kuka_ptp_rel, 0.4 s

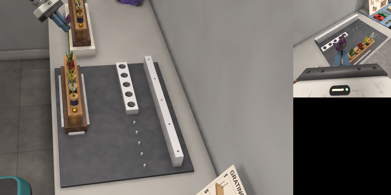R joints -49 18 116 -62 59 123, 499 242 291, 63 -43 -65, -57 -82 0, 4. Torso joints 562. Base. Camera 480 -999 1154, 21 68 -70, 98 -20 9

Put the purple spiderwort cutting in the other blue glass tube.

PTP_REL {A1 -0.09, A2 4.22, A3 1.92, A4 -3.55, A5 -2.35, A6 6.49}
GRIP(0.0)
